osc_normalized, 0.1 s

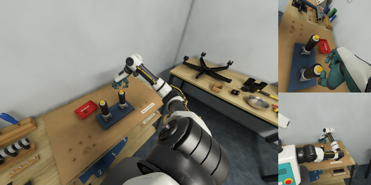R 474 -403 234, 0 0 -100, 63 78 0, 14, tips 17 26 106, 17 68 108, 6 44 74, -10 40 66, -21 39 60. Base. Head -51 42. Camera 65 -71 701, 43 -57 -70, -78 -62 3

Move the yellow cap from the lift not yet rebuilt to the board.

[0.009, -0.003, -0.079, 0.000, 0.000, 0.000, 0.70, 0.000, 0.000, 0.000, 0.000, 0.000, 0.000, 0.000, 0.000, 0.000, 0.000, 0.000, 0.000, 0.000, 0.000, 0.000, 0.000, 0.000, 0.000, 0.000, 0.000]
